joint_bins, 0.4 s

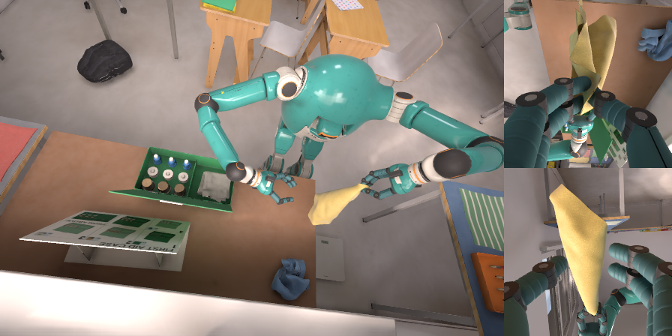R joints 47 76 -23 108 142 -55 -163, 464 -154 231, 3 95 -32, -100 3 1, 42, tips 0 -30 145, 12 29 147, -12 29 146. L joints 134 63 -74 96 -56 85 67, 475 48 397, -1 -34 -94, 100 0 -1, 0, tips 0 4 147, 12 -5 147, -12 -6 148. Torso joints 392. Base. Camera 799 -416 1028, -45 11 -89, -12 98 18

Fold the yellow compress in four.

128 128 128 128 128 128 128 85 128 128 128 128 128 128 128 128 128 128 128 128 128 128 128 128 0 128 128 128 128 128 128 128 128 128 128 128 128 128
